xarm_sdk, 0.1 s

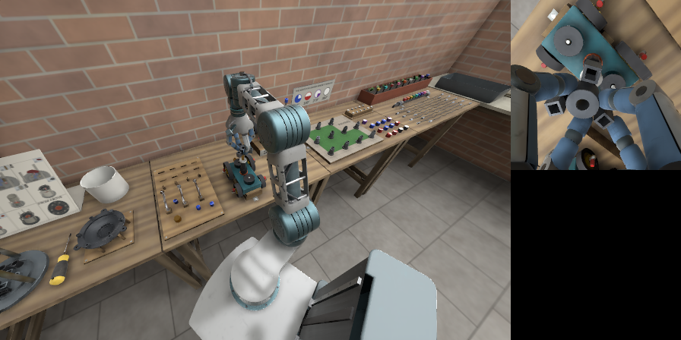R 388 -351 1081, -1 -1 -100, 90 -44 0, 52, tips 0 -40 157, 15 0 156, 0 31 156, -19 0 156. Base. Head -54 46. Camera -13 98 1559, 40 -56 -72, -81 -59 0
arm.set_servo_cartesian([387.9, -350.6, 1081.2, -179.8, 0.4, 63.7])
arm.set_gripper_position(274)
arm.move_thumb(0.0, -39.8, 156.6)
arm.move_index(14.8, 0.0, 155.7)
arm.move_middle(0.0, 31.0, 155.9)
arm.move_ring(-18.7, 0.0, 156.0)
base.move(0.0, 0.0, 0.0)
head.move(-54.2, 46.4)

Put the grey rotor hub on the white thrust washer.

arm.set_servo_cartesian([388.8, -350.5, 1078.3, -179.9, 0.2, 63.8])
arm.set_gripper_position(195)
arm.move_thumb(0.0, -26.4, 152.6)
arm.move_index(6.7, -5.5, 151.7)
arm.move_middle(-1.0, 20.0, 151.2)
arm.move_ring(-6.7, -6.0, 150.0)
base.move(0.1, 0.0, 0.0)
